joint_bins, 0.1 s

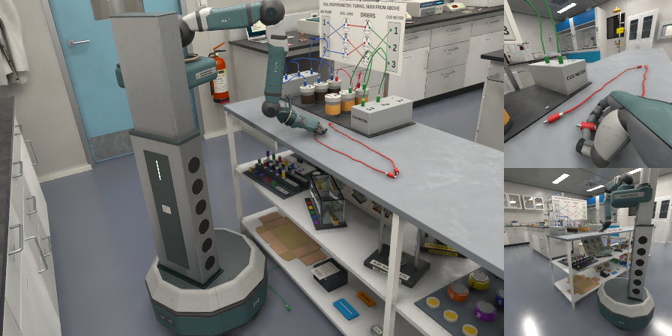R joints 56 77 112 -67 61, 376 -403 798, 72 -13 -68, -18 -98 0, 2, tips 18 35 106, 18 61 107, 6 44 66. Torso joints 762. Base. Camera -1047 -1131 1437, 71 55 -44, 58 -81 -8

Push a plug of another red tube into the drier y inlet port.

128 127 129 128 128 0 128 132 126 129 125 126 128 128 128 128 128 128 128
